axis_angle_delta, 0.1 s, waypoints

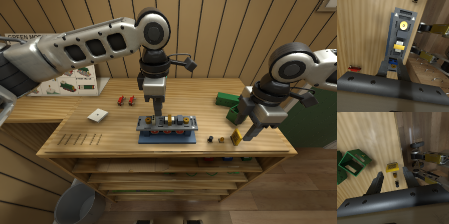R 359 -232 83, 0 0 -100, -100 -1 0, 54. L 400 30 130, 0 0 -100, -100 3 0, 23. Base. Head 0 45. Camera 121 0 395, 71 0 -71, 0 -100 0

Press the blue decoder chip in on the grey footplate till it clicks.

right position: 0.1 0.0 0.0
left position: -1.1 -0.4 -0.4; rotation: -0.02 0.24 0.97 1.7; gripper: 1.2
base: 0.0 0.0 0.0
head: 0.2 0.0
